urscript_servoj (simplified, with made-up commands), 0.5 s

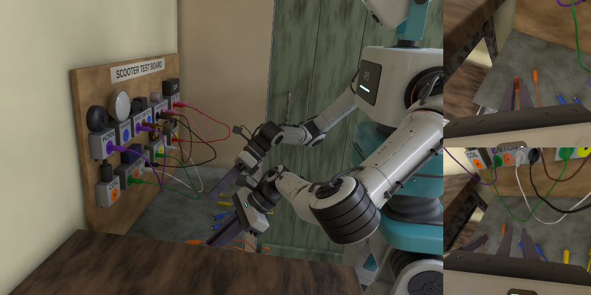R joints 35 19 -59 103 16 -67 63, 536 20 855, 61 34 -71, 15 -94 -32, 22. L joints 54 39 -93 110 12 -76 115, 505 171 786, 64 9 -76, 39 -89 22, 12. Torso joints 391. Base. Camera 372 908 1320, 15 -93 -33, -98 -17 3
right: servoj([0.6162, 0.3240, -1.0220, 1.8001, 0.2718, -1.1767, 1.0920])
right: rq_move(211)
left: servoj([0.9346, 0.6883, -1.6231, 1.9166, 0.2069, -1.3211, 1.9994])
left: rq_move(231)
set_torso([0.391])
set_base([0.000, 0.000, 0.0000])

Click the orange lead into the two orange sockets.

right: servoj([0.6610, 0.0274, -1.2413, 1.4165, -0.0591, -1.1385, 1.0925])
left: servoj([0.8683, 0.9672, -1.6222, 2.0598, 0.0502, -0.9425, 2.0471])
left: rq_move(255)
